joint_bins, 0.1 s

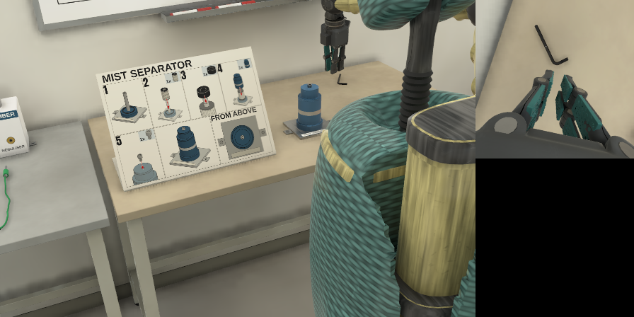R joints 118 40 58 75 106 80 -72, 917 -354 81, 13 -9 -99, -97 -21 -10, 16. Torso joints 421. Base. Camera -585 515 700, 83 -27 -49, -35 -94 -6

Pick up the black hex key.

124 127 130 121 126 127 91 37 128 128 128 128
